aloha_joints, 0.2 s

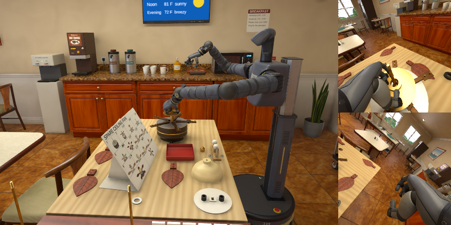R joints 74 70 -36 111 71 -90 32, 521 -370 1174, 17 0 -98, 98 0 17, 16, tips 18 25 107, 17 69 108, 7 44 74, -10 40 66, -22 39 60. L joints 89 35 -100 76 106 -37 19, 651 81 936, -18 -41 -90, -92 39 1, 23, tips 16 -21 107, 17 -72 108, 7 -45 62, -10 -43 56, -22 -42 51. Torso joints 670. Base. Camera 568 1567 1437, 7 -95 -32, -100 -7 -1
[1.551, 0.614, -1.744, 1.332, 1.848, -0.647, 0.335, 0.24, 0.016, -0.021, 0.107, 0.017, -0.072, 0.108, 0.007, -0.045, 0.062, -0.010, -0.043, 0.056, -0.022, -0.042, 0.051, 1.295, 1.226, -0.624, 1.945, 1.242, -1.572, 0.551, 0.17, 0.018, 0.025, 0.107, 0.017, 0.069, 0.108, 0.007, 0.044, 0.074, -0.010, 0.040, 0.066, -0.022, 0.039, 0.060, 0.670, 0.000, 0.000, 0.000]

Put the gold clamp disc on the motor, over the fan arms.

[1.535, 0.612, -1.743, 1.329, 1.841, -0.637, 0.330, 0.08, 0.018, -0.036, 0.102, 0.019, -0.058, 0.102, 0.007, -0.045, 0.063, -0.010, -0.043, 0.056, -0.022, -0.042, 0.051, 1.294, 1.228, -0.623, 1.947, 1.243, -1.571, 0.551, 0.17, 0.018, 0.024, 0.106, 0.018, 0.069, 0.108, 0.007, 0.044, 0.073, -0.010, 0.040, 0.066, -0.021, 0.039, 0.060, 0.670, 0.000, 0.000, 0.000]
